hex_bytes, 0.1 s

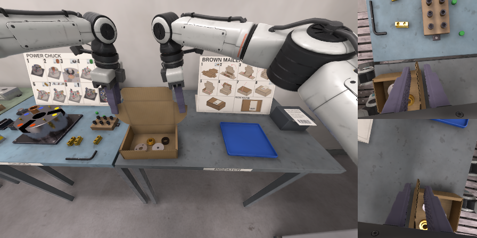R 13 295 385, 17 99 -2, 3 -2 -100, 26. L -249 295 378, -17 98 -4, -3 3 100, 26. Base. Head -5 43. Camera 456, 0 68 73, 100 0 0

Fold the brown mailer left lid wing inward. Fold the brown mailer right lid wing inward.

7FF7FC804800800800D6B800800800800800800D5F800800800800800
